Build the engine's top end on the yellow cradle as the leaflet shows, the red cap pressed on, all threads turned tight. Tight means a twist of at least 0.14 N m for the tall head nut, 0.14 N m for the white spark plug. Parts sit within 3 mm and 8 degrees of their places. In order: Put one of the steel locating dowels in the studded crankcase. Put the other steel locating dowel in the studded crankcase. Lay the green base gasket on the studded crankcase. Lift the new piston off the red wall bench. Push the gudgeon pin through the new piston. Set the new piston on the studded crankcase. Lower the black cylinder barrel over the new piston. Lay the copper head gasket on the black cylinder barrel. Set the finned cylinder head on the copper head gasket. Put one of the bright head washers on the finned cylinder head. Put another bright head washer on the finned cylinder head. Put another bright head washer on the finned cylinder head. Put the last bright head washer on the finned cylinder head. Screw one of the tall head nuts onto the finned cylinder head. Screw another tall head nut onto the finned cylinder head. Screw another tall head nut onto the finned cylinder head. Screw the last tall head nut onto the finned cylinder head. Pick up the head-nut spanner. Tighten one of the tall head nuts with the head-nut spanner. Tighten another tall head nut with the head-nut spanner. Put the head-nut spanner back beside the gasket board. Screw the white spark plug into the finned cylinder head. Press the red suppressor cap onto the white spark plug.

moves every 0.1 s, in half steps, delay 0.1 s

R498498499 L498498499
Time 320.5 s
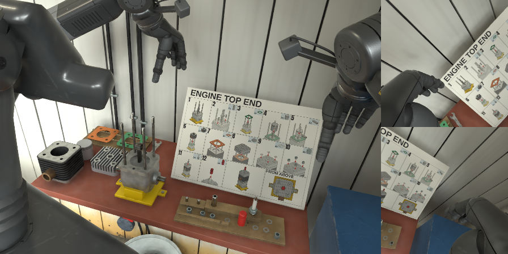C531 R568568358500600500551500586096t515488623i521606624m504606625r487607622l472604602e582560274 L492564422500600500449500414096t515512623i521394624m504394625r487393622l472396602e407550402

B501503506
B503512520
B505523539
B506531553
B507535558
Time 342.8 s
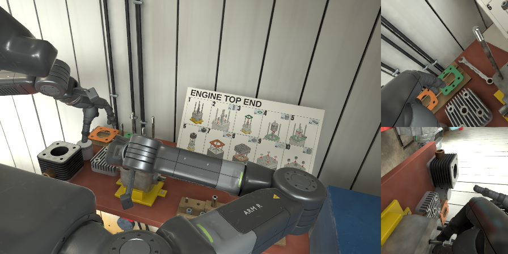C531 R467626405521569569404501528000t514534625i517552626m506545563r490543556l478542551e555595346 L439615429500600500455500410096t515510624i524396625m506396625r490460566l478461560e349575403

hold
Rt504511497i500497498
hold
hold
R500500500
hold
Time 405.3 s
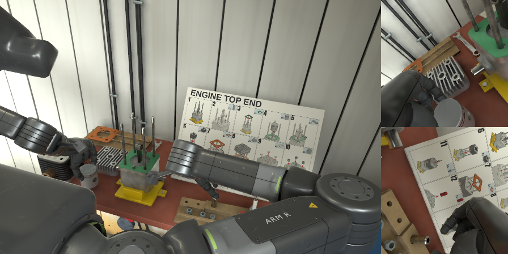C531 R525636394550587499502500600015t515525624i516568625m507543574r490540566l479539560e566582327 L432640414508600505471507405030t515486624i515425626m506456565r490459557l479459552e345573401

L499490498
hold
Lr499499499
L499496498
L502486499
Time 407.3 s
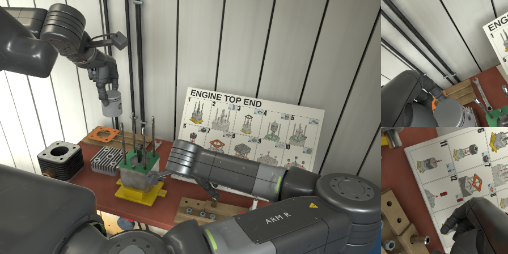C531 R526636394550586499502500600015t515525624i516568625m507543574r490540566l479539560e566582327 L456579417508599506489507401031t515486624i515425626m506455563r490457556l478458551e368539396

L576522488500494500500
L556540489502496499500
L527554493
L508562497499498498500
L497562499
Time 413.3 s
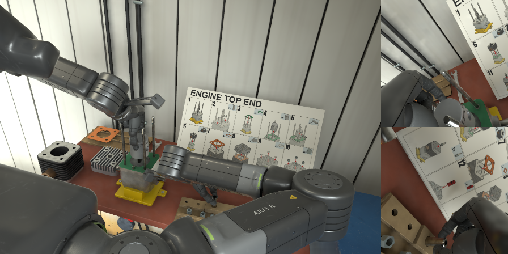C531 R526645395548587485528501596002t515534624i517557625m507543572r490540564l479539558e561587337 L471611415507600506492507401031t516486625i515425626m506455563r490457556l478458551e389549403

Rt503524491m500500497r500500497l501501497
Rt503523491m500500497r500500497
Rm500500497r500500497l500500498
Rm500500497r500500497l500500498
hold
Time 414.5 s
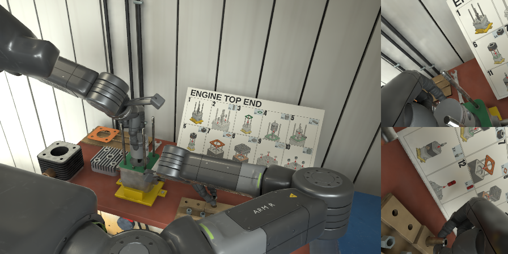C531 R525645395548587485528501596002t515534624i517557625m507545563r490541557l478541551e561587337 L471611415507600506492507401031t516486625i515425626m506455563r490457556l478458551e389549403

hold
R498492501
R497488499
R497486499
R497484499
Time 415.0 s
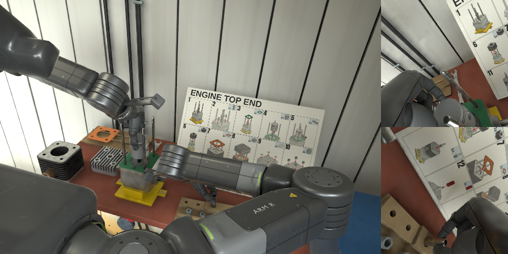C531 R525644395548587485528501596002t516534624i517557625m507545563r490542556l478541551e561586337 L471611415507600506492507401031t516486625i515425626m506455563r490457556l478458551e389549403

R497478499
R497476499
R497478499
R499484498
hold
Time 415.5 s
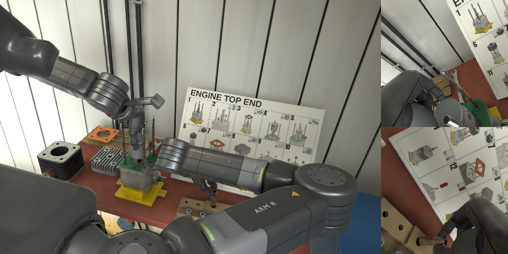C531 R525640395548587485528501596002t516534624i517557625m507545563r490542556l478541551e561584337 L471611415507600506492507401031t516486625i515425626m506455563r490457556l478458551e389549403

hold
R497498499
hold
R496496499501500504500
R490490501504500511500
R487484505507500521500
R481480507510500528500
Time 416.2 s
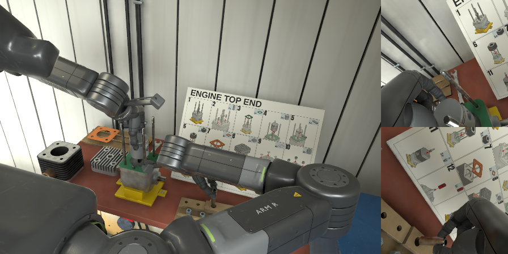C531 R525638395545588486528501596002t516534624i517557625m507545563r490542556l478541551e562584335 L471611415507600506492507401031t516486625i515425626m506455563r490457556l478458551e389549403

R479480507512500534500
R479480507511500537500e515496465
R479478507511502537500
R478478510511502537500
R477480508511500537500
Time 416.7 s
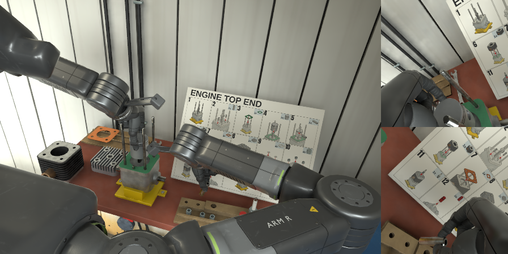C531 R519634398517598495529500596002t516534624i517557625m507545563r490542556l478541551e566584327 L471611415507600506492507401031t516486625i515425626m506455563r490457556l478458551e389549403

R479480507513500536500
R479480507513500536500
R479480507511500537500
R479480507511500537500
R477482508513502536500t504524490i503477490r500501499
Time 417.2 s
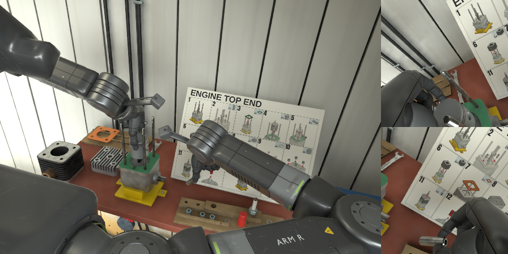C531 R512629401481598506529500596002t516534624i517557625m507545563r490542556l478541551e570586316 L471611415507600506492507401031t516486625i515425626m506455563r490457556l478458551e389549403

R477482508513502536500
R477482508511500537500
R479482507511500537500e505504473
R477482508513500536500e504504475
R477484508513500536500
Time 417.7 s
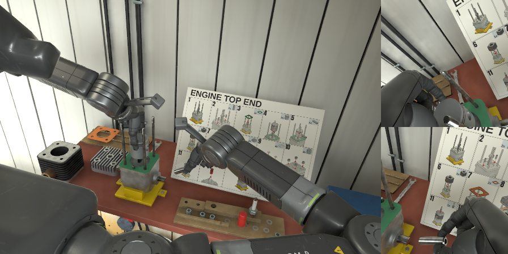C531 R506625403453587514529500596001t516535624i518558626m507545563r490543556l478541551e571588311 L471611415507600506492507401031t516486625i515425626m506455563r490457556l478458551e389549403

R477484508511500537500t505522491i503476489
R477484508511502537500
R477484508513502536500
R475486509512500534500
R474488509509500533500t500522491
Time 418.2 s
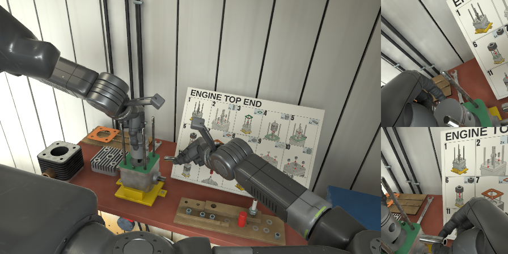C531 R499620406426563523530500595001t520535624i516558625m507545563r490543556l478541551e571592306 L471611415507600506492507401031t516486625i515425626m506455563r490457556l478458551e389549403

R469488509507500527500
R467490509507500519500
R467492509505500513500
R471496508
R480496505
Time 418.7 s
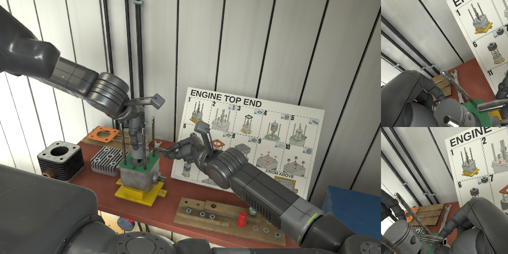C531 R491618409415546526530501595001t519535624i516558625m507545563r490543556l478541551e570597310 L471611415507600506492507401031t516486625i515425626m506455563r490457556l478458551e389549403

Rt499522491
hold
hold
R493500498503500501500
R487500500
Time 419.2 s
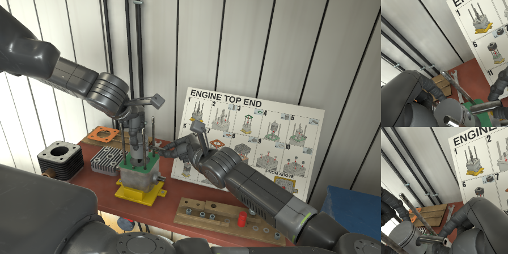C531 R490617410415546526530500595001t518535624i516558625m507545563r490543556l478541551e570598310 L471611415507600506492507401031t516486625i515425626m506455563r490457556l478458551e389549403

R485500501
R485498501
R487498500
R490498501t499522491i505475488
R492498501
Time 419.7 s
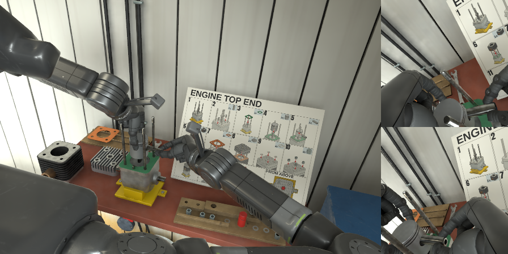C531 R487618410415545527530500595001t517535623i516558625m507545563r490543556l478541551e569600312 L471611415507600506492507401031t515486625i515425626m506455563r490457556l478458551e389549403

R491498499501498502500
R491496499
hold
hold
R497498497
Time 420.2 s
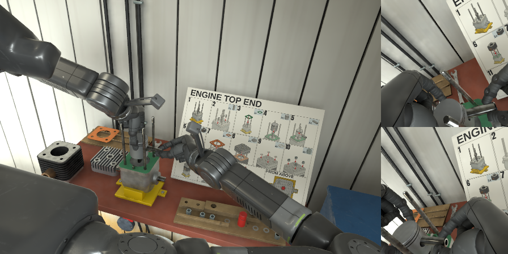C531 R487618410414544527530500595002t515535624i516558625m507545563r490543556l478541551e569600312 L471611415507600506492507401031t515486625i515425626m506455563r490457556l478458551e389549403

R502498495
R507498495
R511498496
hold
hold
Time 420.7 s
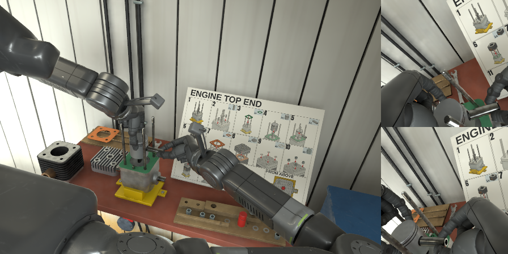C531 R489618410414544526529500596002t515535624i516557625m507545563r490543556l478541551e569598310 L471611415507600506492507401031t515486625i515425626m506455563r490457556l478458551e389549403

R497496499
hold
R497496497499500498500
R495494498497502491500e501490508
R491492499495504485500
R485492501495502487500
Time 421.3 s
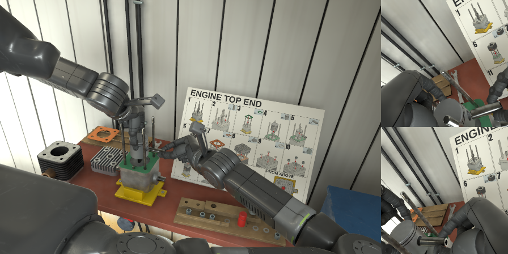C531 R489618410416548526530500595002t515535624i516557625m507545563r490543556l478541551e569597312 L471611415507600506492507401031t515486625i515425626m506455563r490457556l478458551e389549403

R485496501
R488496502
R489498500
R491498499
hold
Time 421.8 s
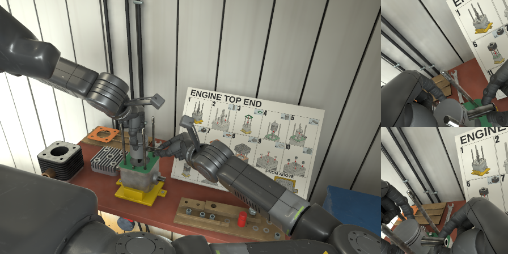C531 R486617410419552526531500595002t515535624i516558625m507545563r490543556l478541551e569598315 L471611415507600506492507401031t515486625i515425626m506455563r490457556l478458551e389549403

hold
hold
R494498500
R490498501t503522491
R486498503
R484498503
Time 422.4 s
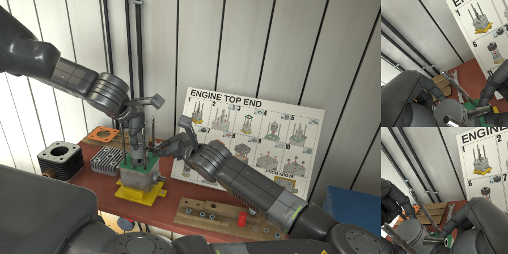C531 R485617410418552526531500595002t515534624i516557625m507545563r490543556l478541551e568598316 L471611415507600506492507401031t515486625i515425626m506455563r490457556l478458551e389549403

R482498502
R484498501
R485496501
R488496502
R492498501
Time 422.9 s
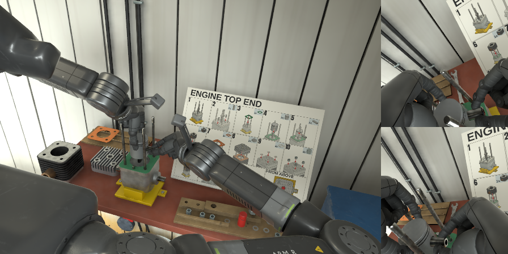C531 R482617411419552526531500595002t515534624i516557625m507545563r490543556l478541551e567600319 L471611415507600506492507401031t515486625i515425626m506455563r490457556l478458551e389549403

hold
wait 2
Rt501512496i502488495
Rt499500500i500499500
Rt500499500i500501500
Rt500499500i500501500
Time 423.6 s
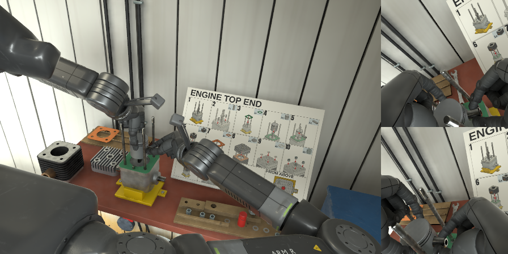C531 R481617412418552526531500595004t515533624i516559626m507545563r490543556l478541551e567600319 L471611415507600506492507401031t515486625i515425626m506455563r490457556l478458551e389549403

Rt501499500i500502500
Rt501498500i500502500
Rt500498500
Ri500502500m500500502r500499502l500499501
R499498498m500500504r500499504l500499503
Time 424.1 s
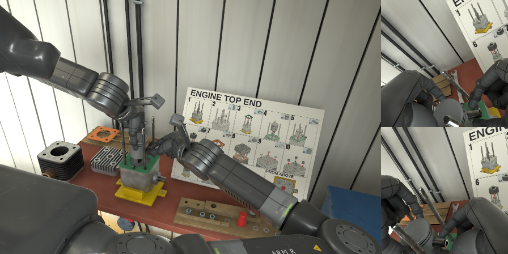C531 R481617412418552526531500595008t515530624i516561625m507545563r490543556l478541551e567600319 L471611415507600506492507401031t515486625i515425626m506455563r490457556l478458551e389549403

R503498497i500502500m500499504r500498507l500499503
R511498494m499499507l501499505
R518498492i499501500m499500504r500500503
R520496491m500501504r500500502l500500503 Lt502486498i501514497
R516498492m500500502r500500502l500500502
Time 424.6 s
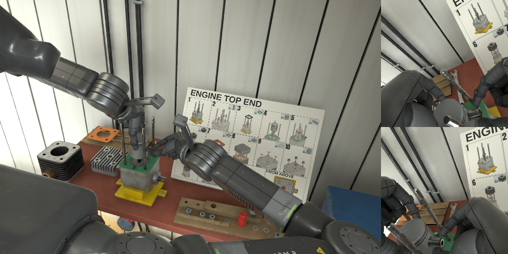C531 R484617411418552526531500595009t515530624i515564626m506544570r490541563l479540557e568598316 L471611415507600506492507401031t515486625i515425626m506455563r490457556l478458551e389549403

R509498495m500500502
Rm500500502r500500502l500500501
Rm500500502l500500501
hold
Rt500503501i501494500l501499501
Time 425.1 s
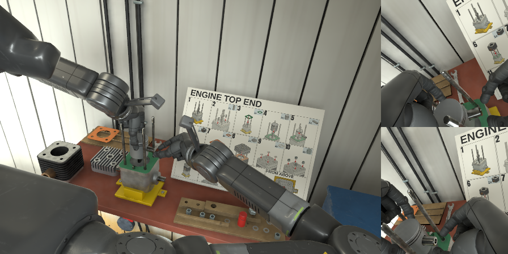C531 R486617410418552526531500595009t515530624i515564626m506544573r490541565l478540559e569598314 L471611415507600506492507401031t516486625i515426625m506455563r490457556l478458551e389549403

hold
Rt500504500i501494500
Rt500506500i501494500
Ri501494500
Rt500505500i501494500
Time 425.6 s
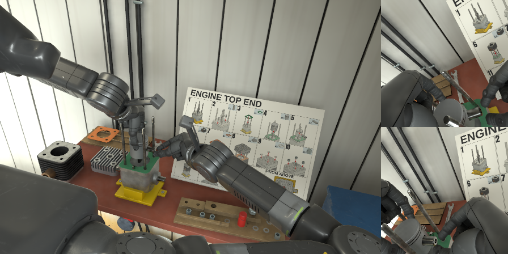C531 R486617410418552526531500595000t515535625i516556626m506544574r490541566l479539560e569598314 L471611415507600506492507401031t516486625i515426625m506455563r490457556l478458551e389549403

Rt500505500
Rt500505500
R494498500t500503499i500496499
R490498501t500508497i501491497m500500498r500500498l500501498
R484498503t500505498i501493498m500500497r500500497l501500497 Lt500486498
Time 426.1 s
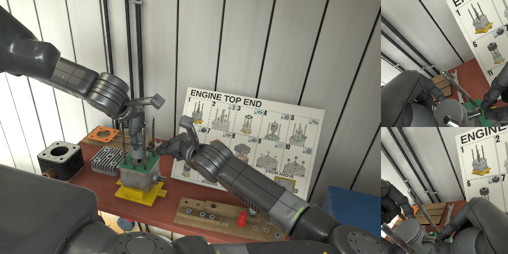C531 R486617410418552526531500595000t515540625i517553626m506544574r490541566l479539560e569598315 L471611415507600506492507401031t516486625i515426625m506455563r490457556l478458551e389549403

R480498505499502498500m500500497l500500497
R478498503m500500497r500500497l500500498
R478496503m500500497l500501498
R480496503t500504498i500496498r500501498e495500517
R484498503
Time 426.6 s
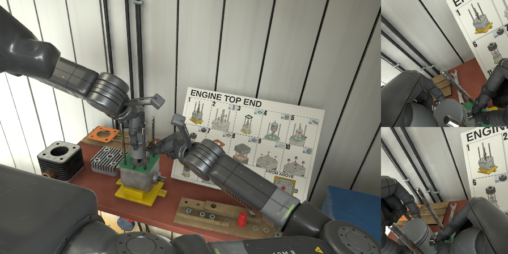C531 R481617412419552526531501595000t515540624i517551625m506544569r490541561l479540555e567600320 L471611415507600506492507401031t516487625i515426625m506455563r490457556l478458551e389549403

R490498501
Rt500504499i501500500m500500501r500500501l500500501
Rt501505499m500500502
hold
Rt501506498i501497499
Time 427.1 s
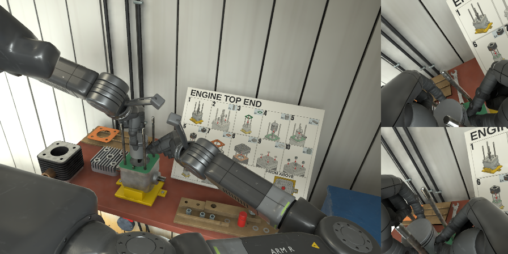C531 R480617412419552526531501595000t514538625i518549625m506544570r490541562l479540556e567600321 L471611415507600506492507401031t515487624i515426625m506455563r490457556l478458551e389549403

Ri500497499m500500499
R503498497r499500499l500500499
R511496494 L497498497
R524496490t500504499i500501500
R536494488m500500501r500500501l501500501
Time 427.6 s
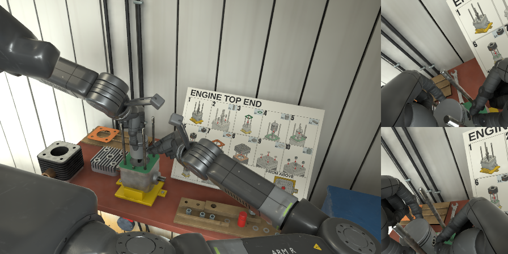C531 R482617411419552526531501595000t515538624i518549625m506544569r490541561l478540555e567599319 L471611415507600506492507401031t515486624i515426625m506455563r490457556l478458551e389549403

R549488483
R555480483
R545480484t500504499i500501500m500500501r500500501l500500501
R532484489 L497496499
hold
